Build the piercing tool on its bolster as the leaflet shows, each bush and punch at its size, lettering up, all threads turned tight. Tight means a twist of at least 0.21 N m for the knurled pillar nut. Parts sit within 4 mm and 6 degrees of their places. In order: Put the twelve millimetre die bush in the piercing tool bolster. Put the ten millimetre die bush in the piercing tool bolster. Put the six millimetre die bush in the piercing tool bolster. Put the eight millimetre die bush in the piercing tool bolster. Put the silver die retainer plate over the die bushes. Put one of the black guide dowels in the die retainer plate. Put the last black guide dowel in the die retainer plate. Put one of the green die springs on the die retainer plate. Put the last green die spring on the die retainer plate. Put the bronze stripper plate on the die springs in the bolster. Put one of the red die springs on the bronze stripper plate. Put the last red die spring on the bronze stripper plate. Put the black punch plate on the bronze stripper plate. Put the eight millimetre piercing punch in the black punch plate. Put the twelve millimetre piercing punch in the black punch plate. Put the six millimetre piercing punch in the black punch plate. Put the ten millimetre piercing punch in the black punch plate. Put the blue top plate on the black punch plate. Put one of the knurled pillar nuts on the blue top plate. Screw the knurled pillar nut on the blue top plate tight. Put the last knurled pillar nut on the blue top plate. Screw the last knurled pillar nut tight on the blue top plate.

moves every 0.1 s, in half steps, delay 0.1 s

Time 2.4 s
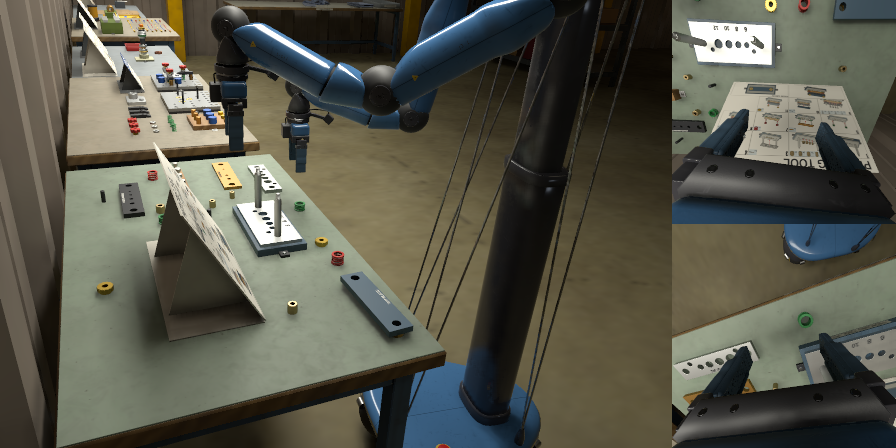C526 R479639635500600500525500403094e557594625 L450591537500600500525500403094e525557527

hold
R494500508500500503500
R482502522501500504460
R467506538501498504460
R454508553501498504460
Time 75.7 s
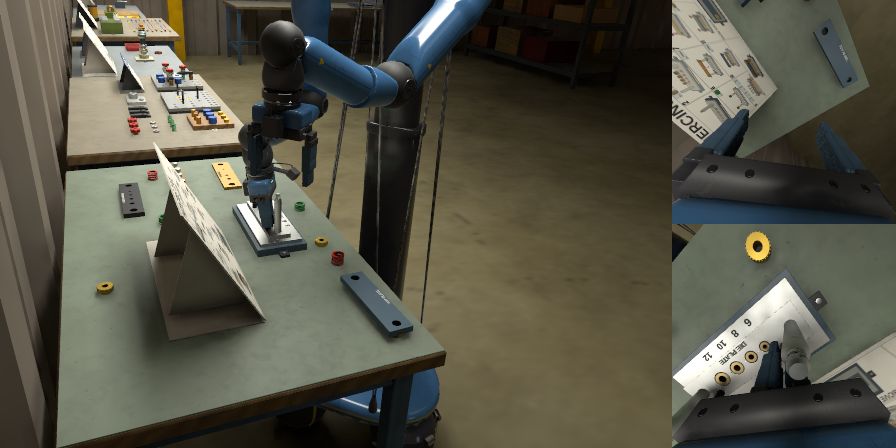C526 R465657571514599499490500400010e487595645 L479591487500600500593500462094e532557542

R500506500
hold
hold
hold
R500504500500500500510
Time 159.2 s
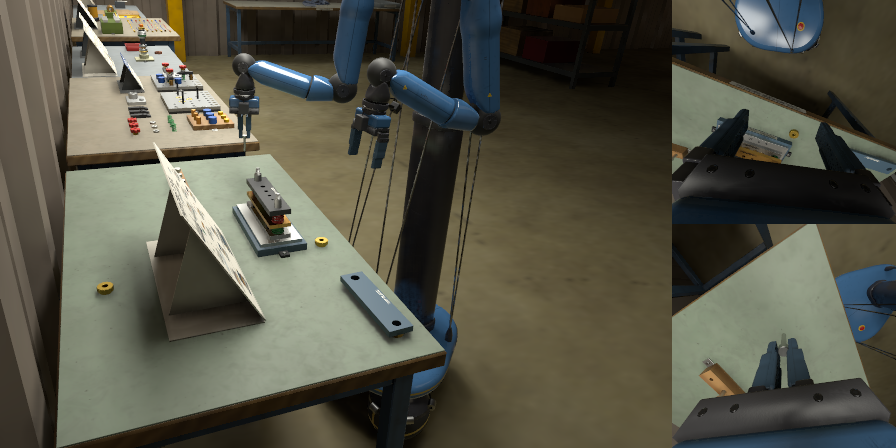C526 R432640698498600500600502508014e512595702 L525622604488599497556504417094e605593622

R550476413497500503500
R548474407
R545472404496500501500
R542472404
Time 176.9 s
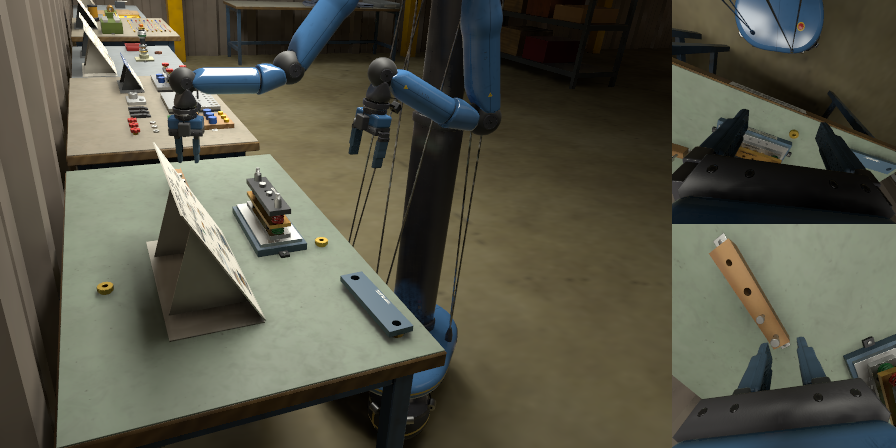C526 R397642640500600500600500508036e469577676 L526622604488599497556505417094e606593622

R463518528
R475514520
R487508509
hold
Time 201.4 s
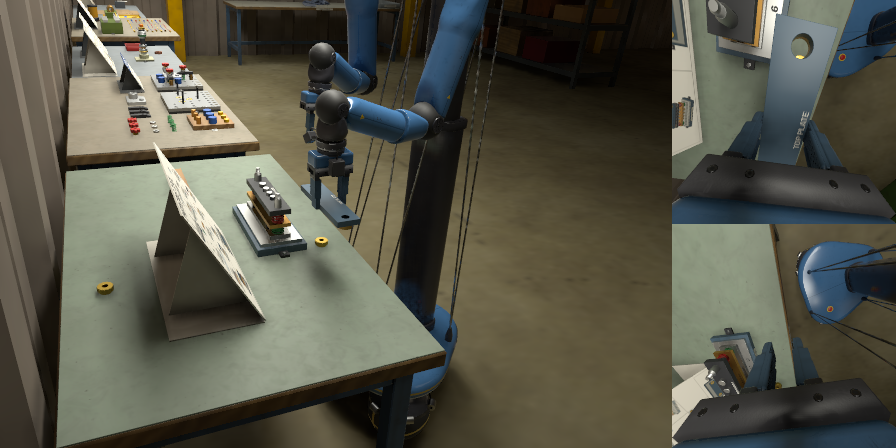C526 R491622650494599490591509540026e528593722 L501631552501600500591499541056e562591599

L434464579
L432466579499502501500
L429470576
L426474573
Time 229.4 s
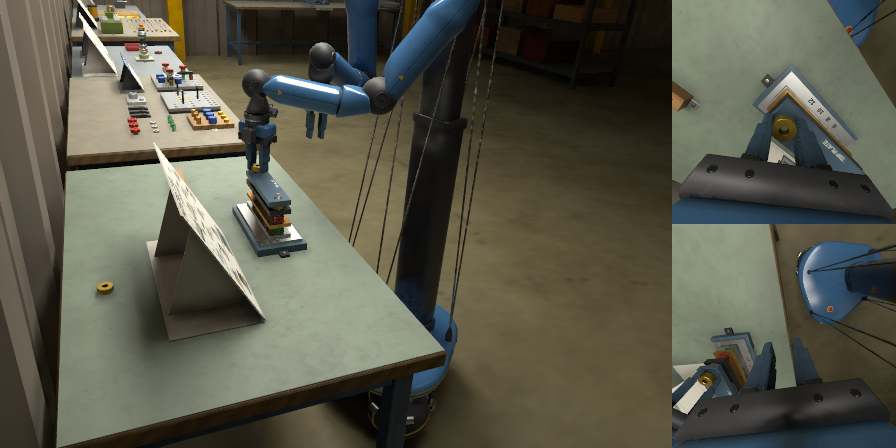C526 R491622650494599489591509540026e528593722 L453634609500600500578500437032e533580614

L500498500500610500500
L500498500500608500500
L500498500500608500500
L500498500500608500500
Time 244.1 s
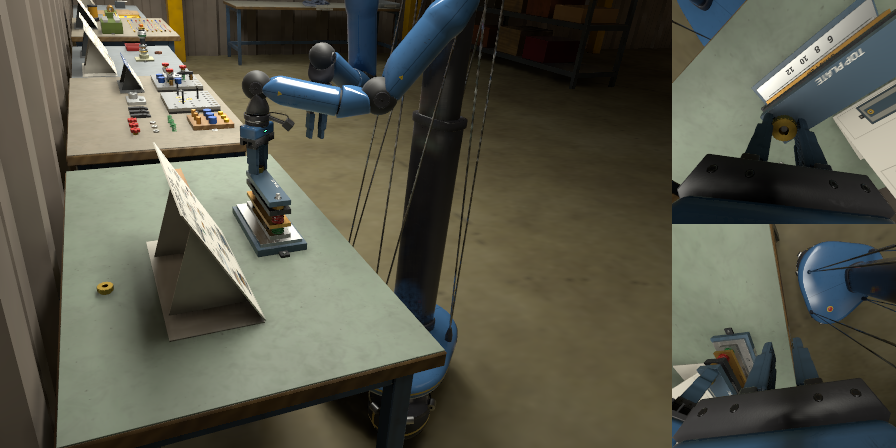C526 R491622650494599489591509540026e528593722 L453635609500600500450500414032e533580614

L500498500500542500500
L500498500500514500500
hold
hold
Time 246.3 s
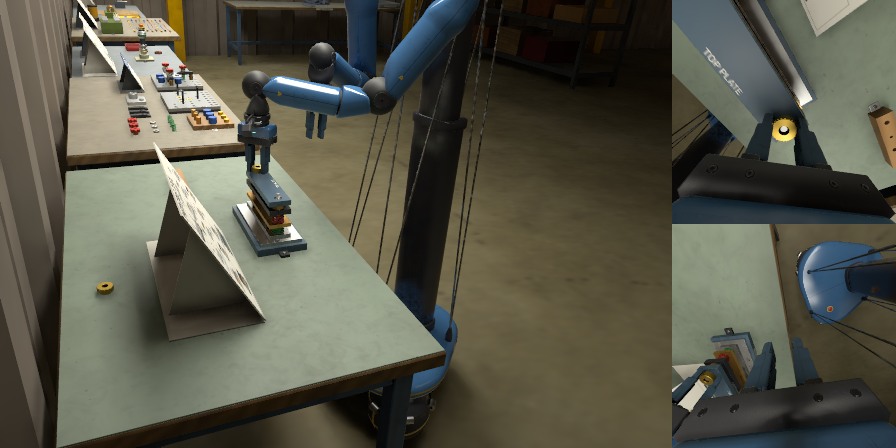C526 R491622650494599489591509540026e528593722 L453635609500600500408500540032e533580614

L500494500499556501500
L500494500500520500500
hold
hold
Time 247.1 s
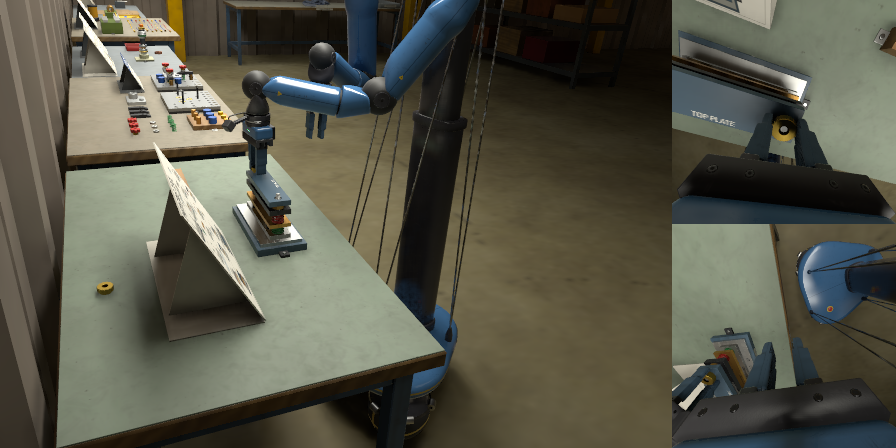C526 R491622650494599489591509540026e528593722 L453635609500600500454500589033e533580614

hold
hold
L501494501500502500510
L501494501500502500509
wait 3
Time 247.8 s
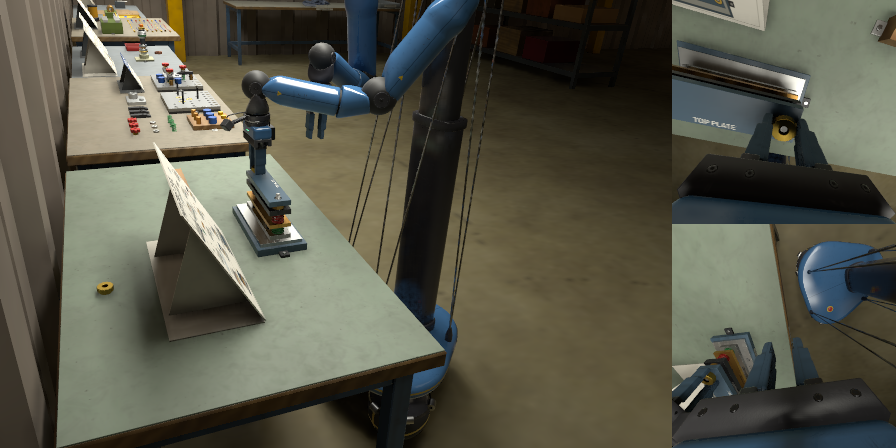C526 R491622650494599489591509540026e528593722 L453635609500600500456500590036e533580614

L503500500500502500500
L503494500
L501478499
L507462490500496500500
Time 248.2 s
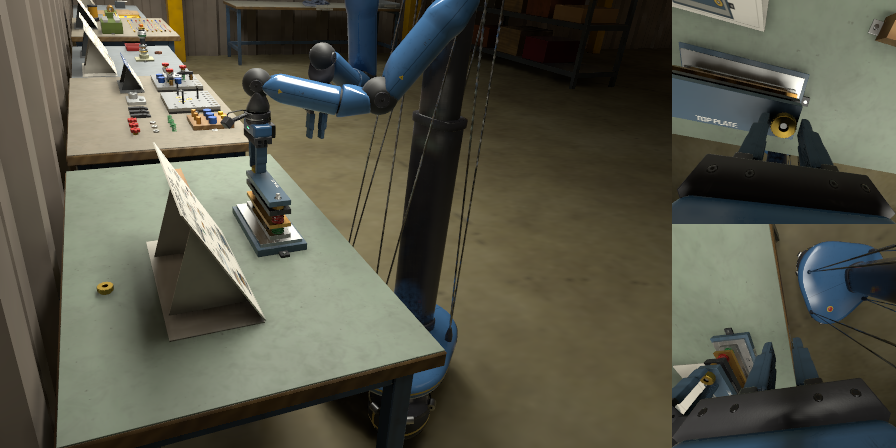C526 R491622650494599489591509540026e528593722 L454633609500600500457500590041e533580614

L522452477501486501500
L540454461500478503514
L558464442499470501500
L568476429500466500500
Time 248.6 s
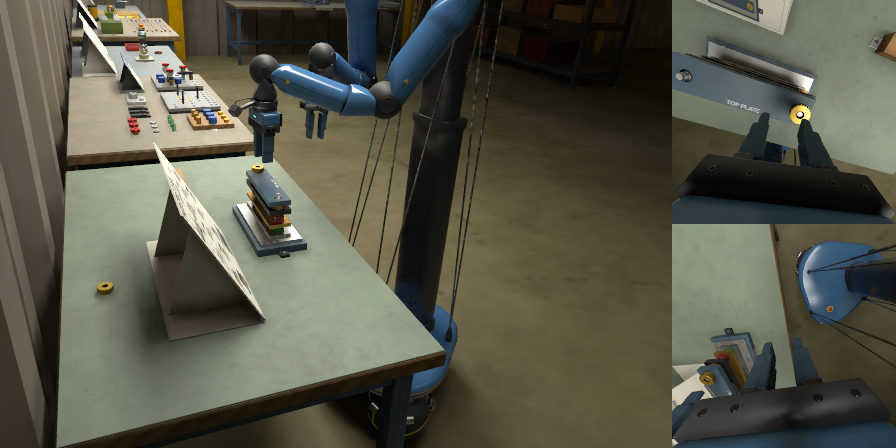C526 R491622650495599489591509540026e528593722 L459623602498600500447499585041e537582612

L571490424500466500500
L571502424500466500500
L571508424500466500500
L568510424499466501500
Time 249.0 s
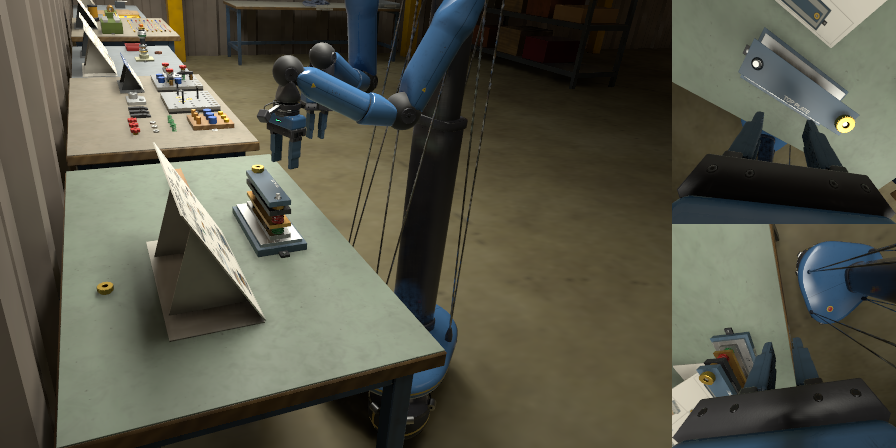C526 R491622650494599489591509540026e528593722 L475621586497600500426498568055e548588608

L564510428500466500500
L557510434500468500500
L548510443499470499500
L539510456499474499500
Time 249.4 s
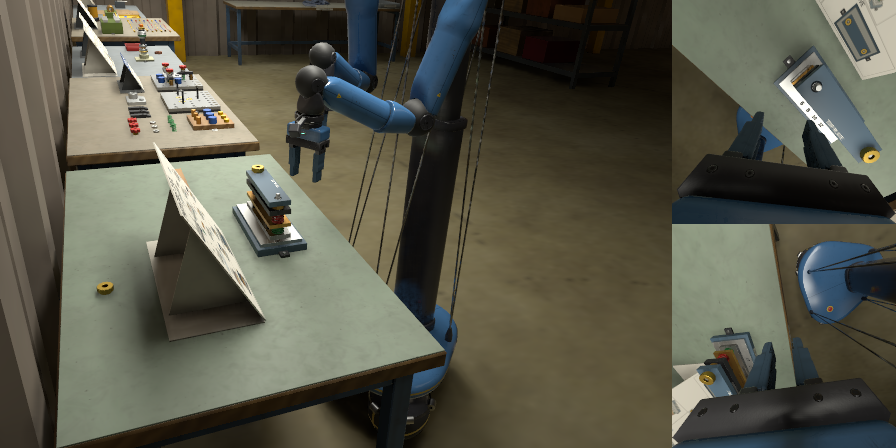C526 R491622650494599489591509540026e528593722 L489624570497600499412498547055e558591605

L527510470500480500500
L516508482500486500500
L507502493
hold
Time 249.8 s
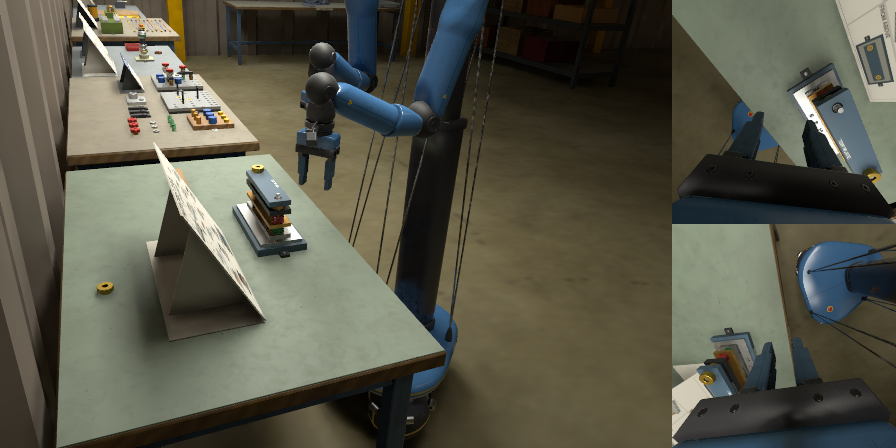C526 R491622650494599489591509540026e528593722 L494626564497600499406498534055e561592604

L500500500
hold
B499500499
B499502498
B499505497
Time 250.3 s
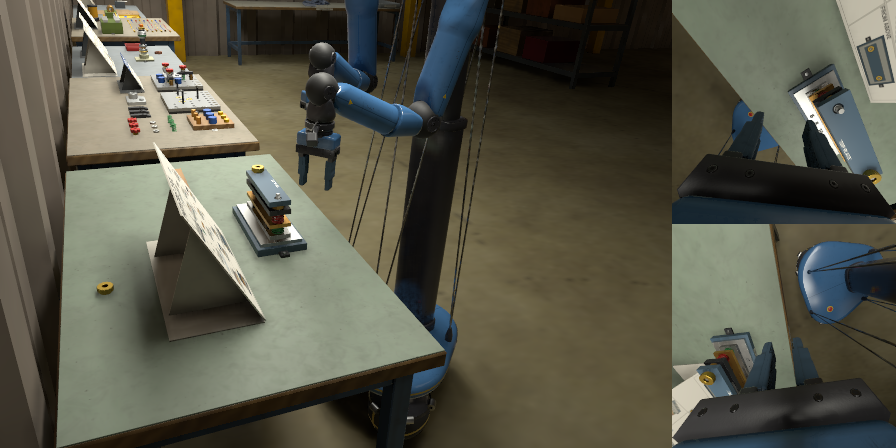C526 R491622650494599489591509540026e528593723 L494626564497600499406498535055e561592604

B498508495
B497511493
B497514491
B496516489
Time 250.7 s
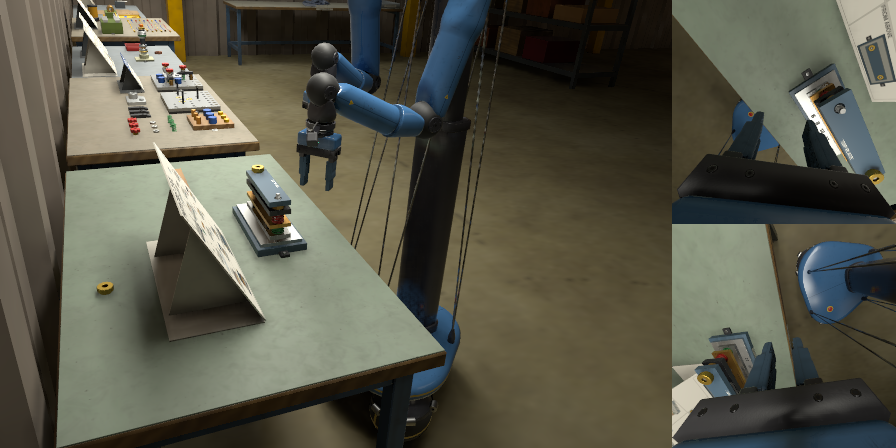C526 R493622649494599489592509539026e532593721 L495626564497600499407498536055e563592602

B495519488
B495521486
B495524484
B494526483
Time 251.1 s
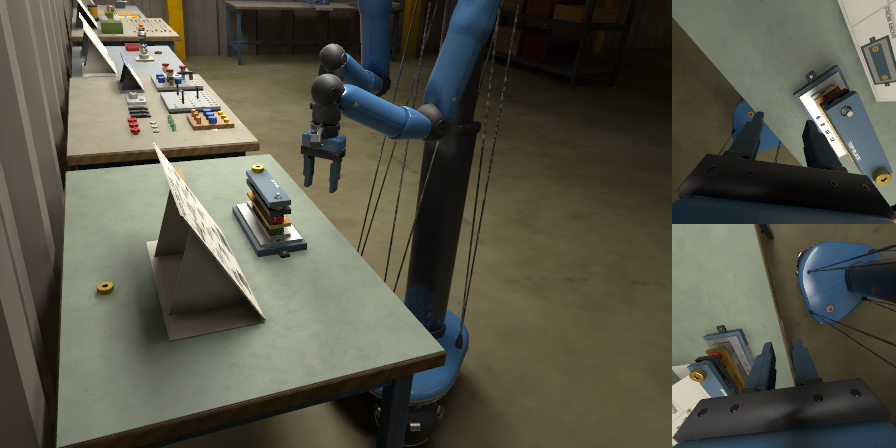C526 R499622647494599490593509535026e540593717 L497626561497600499408498540055e567592597

B494528481
B493531479
B493533478
B492535477
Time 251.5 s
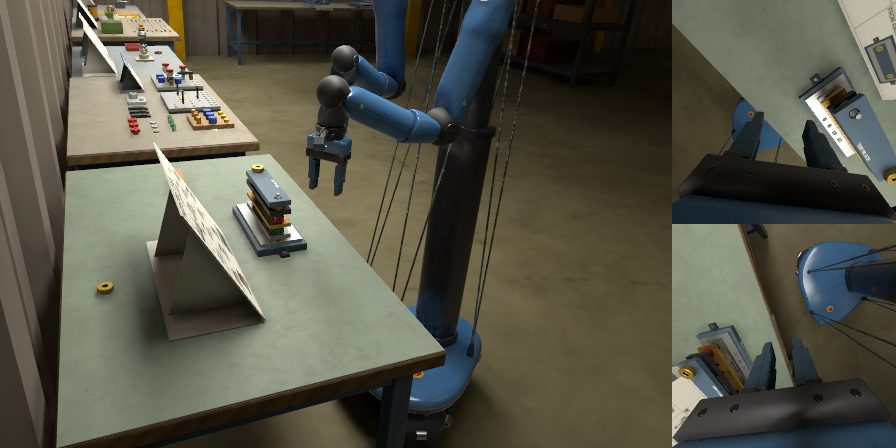C526 R507622642493599490595509530026e553593710 L501626557497600499411498545055e572592589

B492538476
B491540474
B491541473
B491543472
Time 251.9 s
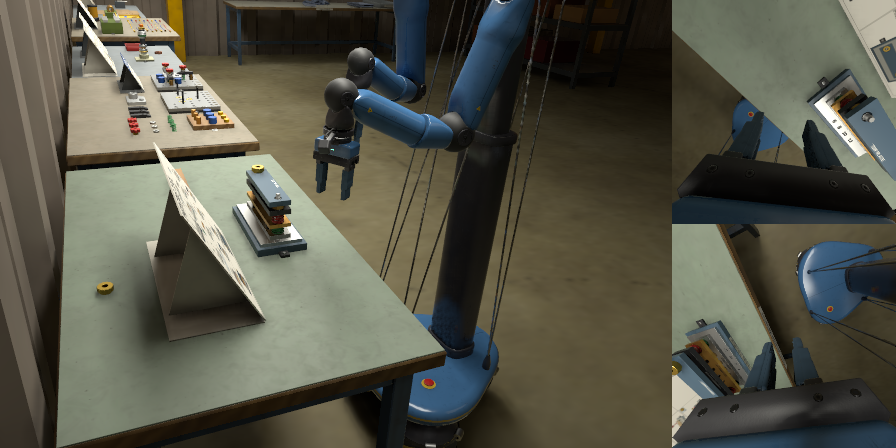C526 R518622636493599491597509522026e568593700 L505626551497600499414498552055e578592577

B490545470
B490546469
B490548468
B490550468
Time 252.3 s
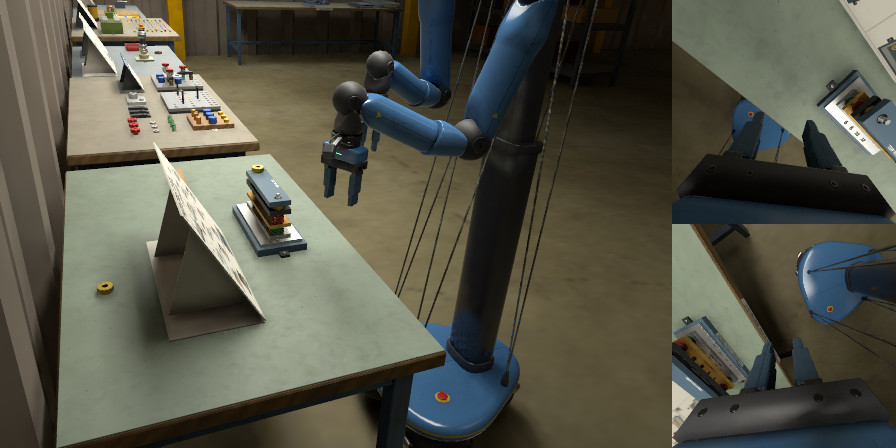C526 R530622627492599491599509513026e586593686 L510626544497600499419498559055e585592563

B489551467
B489551466
B489552465
B489554465
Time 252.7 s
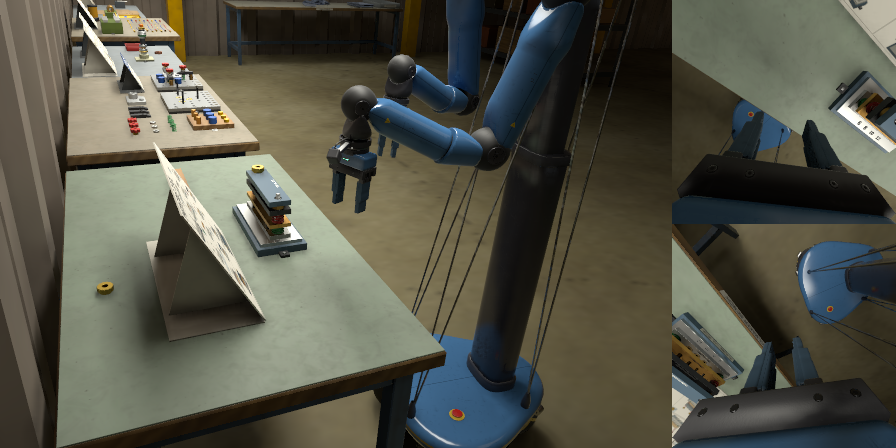C526 R543622616491599492600509503026e605593669 L514626535497600500426498567055e591592547

B488554464
B488555464
B489555464
B489556463
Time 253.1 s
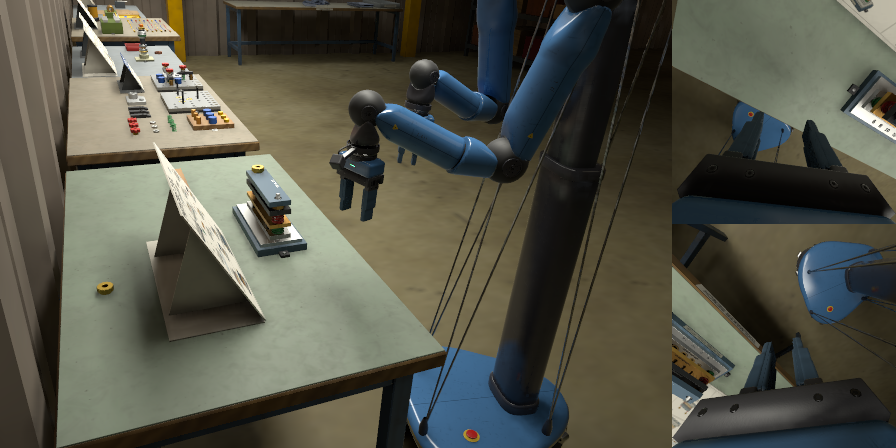C526 R555622602490599493599509492026e622593649 L518626526497600500434498575055e595592528

B488556463
B488556463
B489555463
B489555464
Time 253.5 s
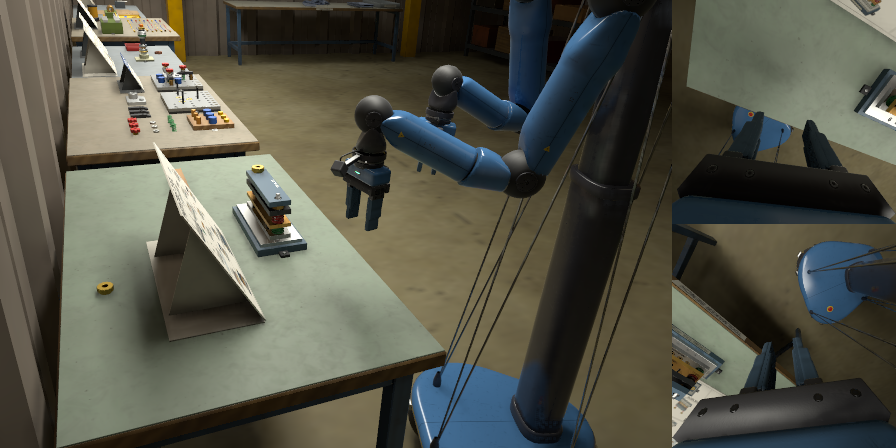C526 R566622587489599495598509481026e638593625 L520626515497600500443498582055e597592509

B488555464
B488555464
B489554464
B489553465
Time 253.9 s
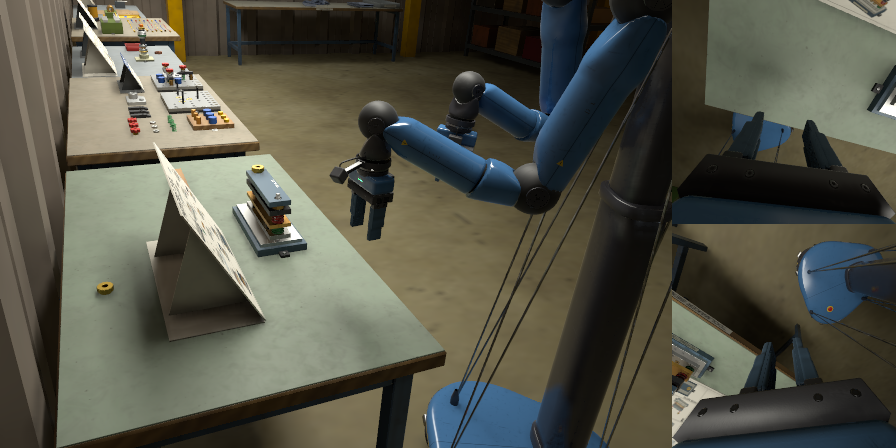C526 R575622571489599496595509470026e651593601 L521626505497600501452498588055e598592490

B489552466
B489552466
B489551467
B489549468
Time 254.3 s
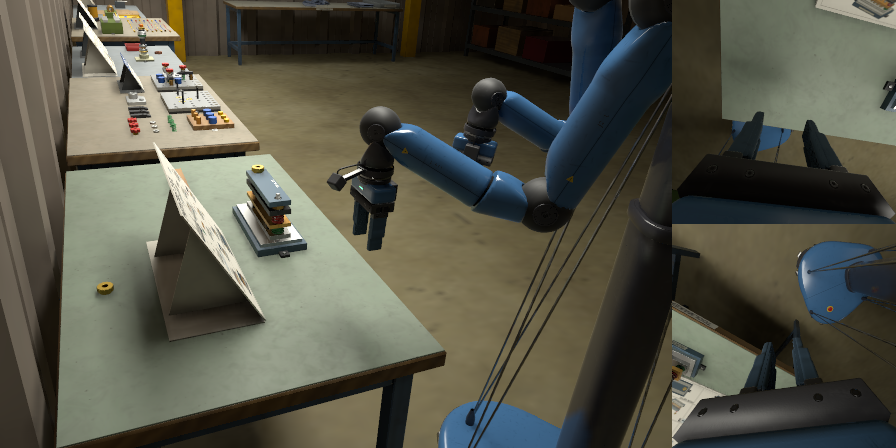C526 R582622555488599497591509460026e661593576 L521626495497600501462498593055e596592472

B490547468
B491546469
B491545471
B490543472
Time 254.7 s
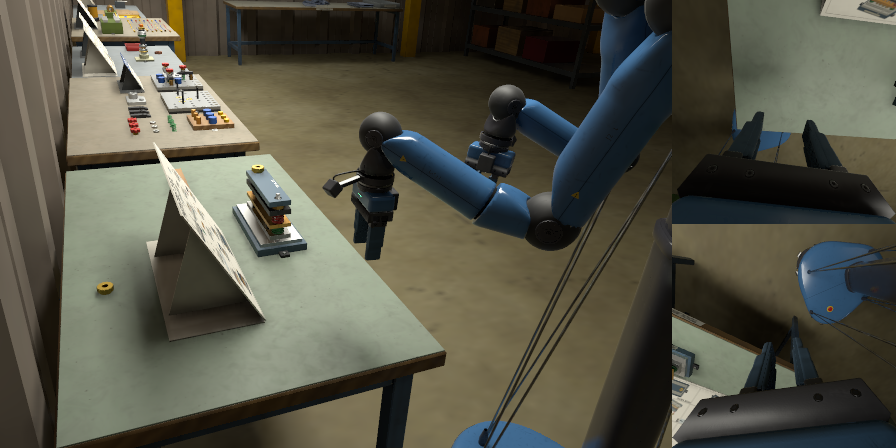C526 R587622539488599498587510451026e667593553 L521625485497600501471498596055e592592455

L500500500 B491540473
B492539474
B492537476
B492535477
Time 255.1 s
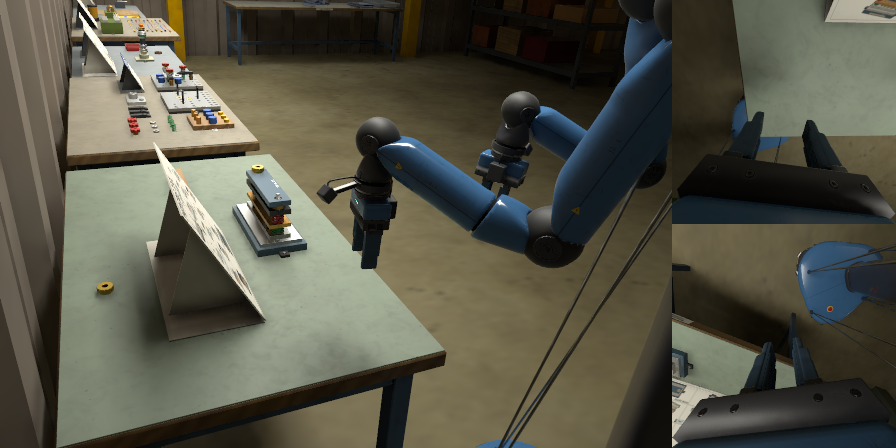C526 R590622526488599499582510444026e671593533 L519626477497600502480498598055e588592442

B492532479
B493530480
B494528481
B494526483
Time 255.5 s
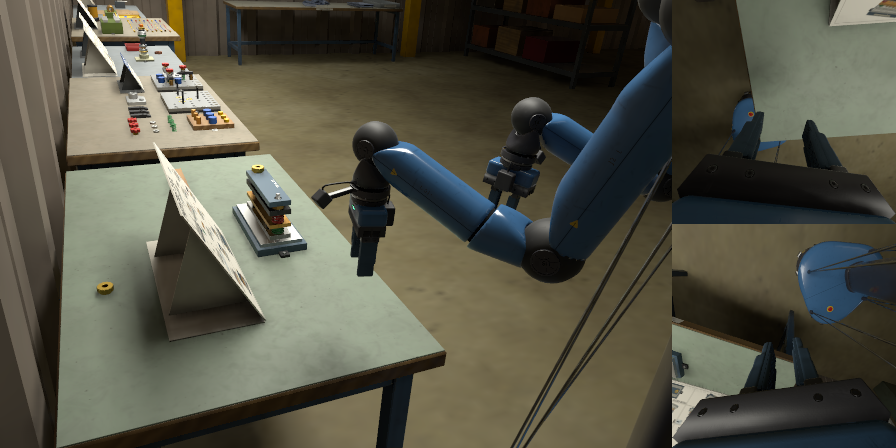C526 R591622514488599500578509439026e673593516 L517626471497600502486498599055e584592431

B494523485
B495520486
B496518488
B497516490
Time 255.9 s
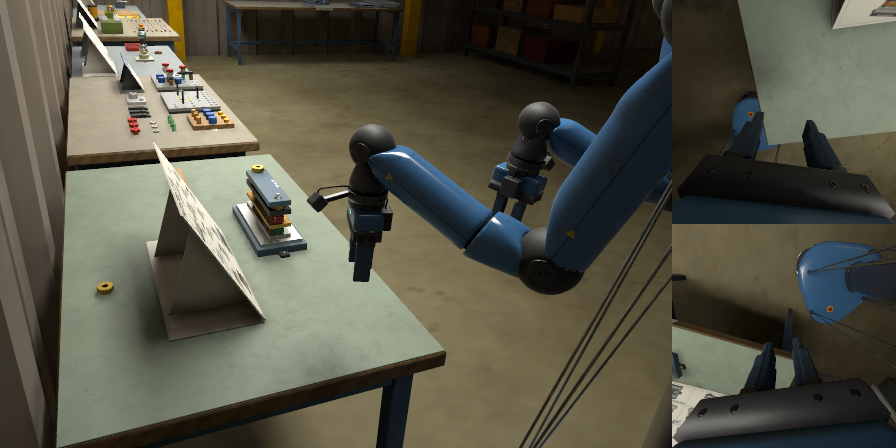C526 R592622507488599501575509435026e674593504 L516626467498600502491498600055e580592424

B497513492
B498510493
B498507495
B499504497
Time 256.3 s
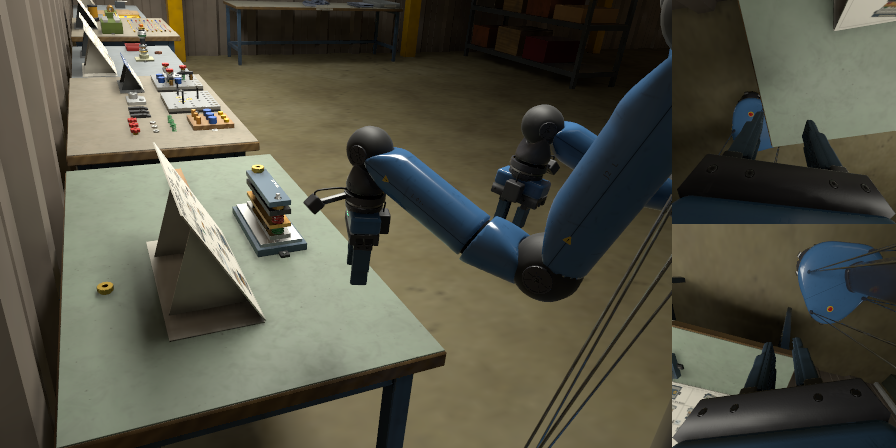C526 R592622502488599501573509433026e673593497 L515626465498600502494498600055e578592419

B499502499
B500504495
B499511487
B498520477
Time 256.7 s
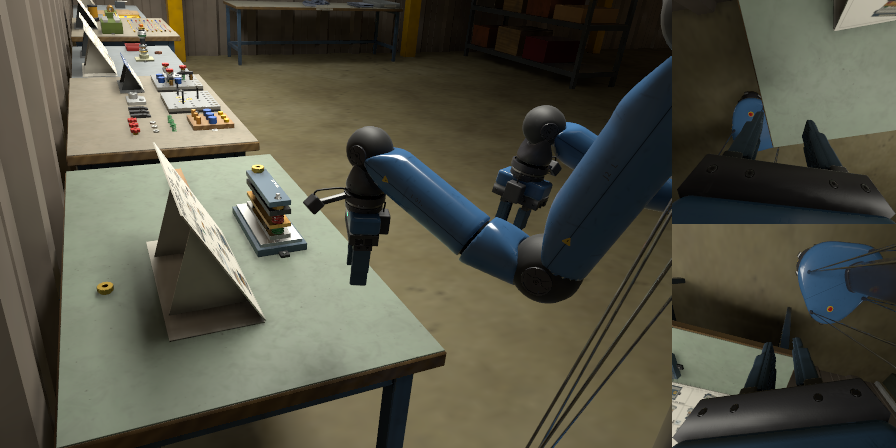C526 R592622501488599501573509432026e673593495 L515626465498600502495498600055e577592418

B497528467
B497535459
B497541452
B497546446
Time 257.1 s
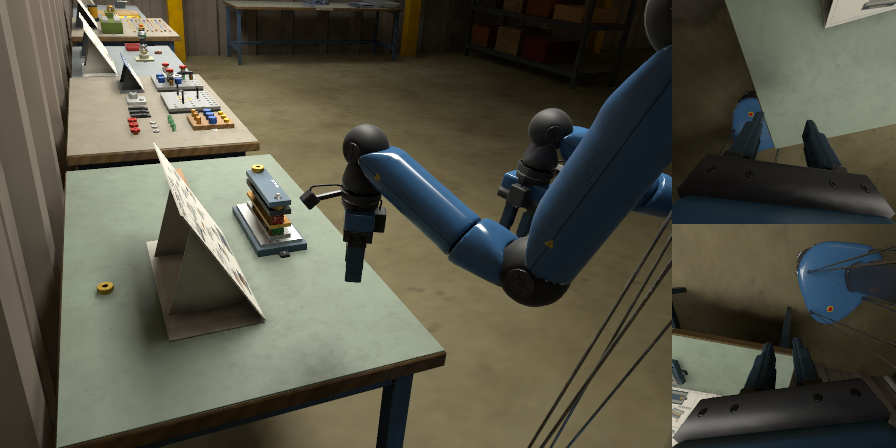C526 R594622496488599502566509425026e674593482 L513626467498600502504498600055e571592414

B497549441
B497551439
B498552438
B498552438
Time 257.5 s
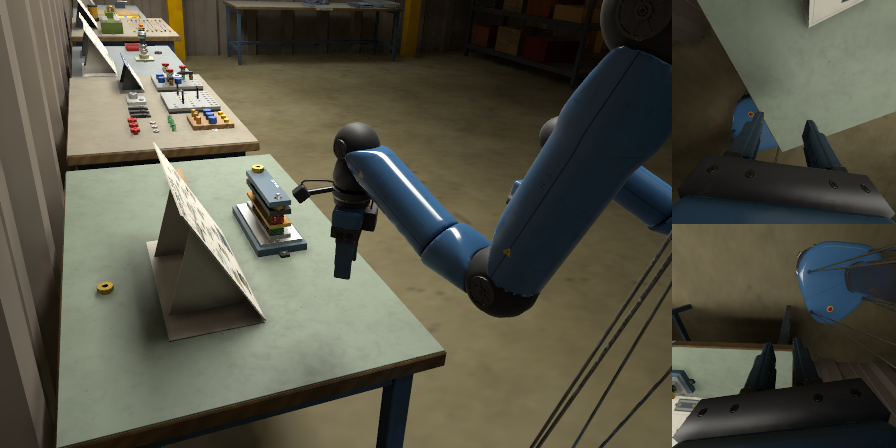C526 R594622484489599504552509415026e671593456 L510625469498600503522498598055e557592408

B497549441
B497545446
B497541452
B497535459
